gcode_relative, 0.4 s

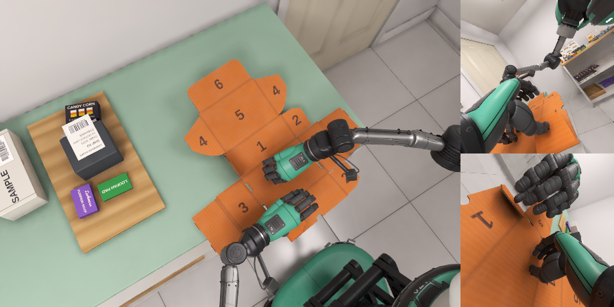R 529 7 19, 36 5 -93, -2 100 5, 20, tips 15 30 124, 21 65 125, 4 64 126, -12 65 122, -28 67 109. L 400 48 61, -4 -68 -73, 4 73 -68, 64, tips 15 -8 124, 21 -86 125, 4 -87 125, -13 -87 122, -28 -89 109. Base. Camera 393 317 962, 26 -24 -94, -63 -78 2

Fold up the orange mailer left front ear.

T1 G91 G1 X0.0 Y0.0 Z0.0 A0.0 B0.0 C0.0 S26.9
T2 G91 G1 X-0.1 Y25.2 Z16.5 A0.0 B0.0 C0.0 S61.8
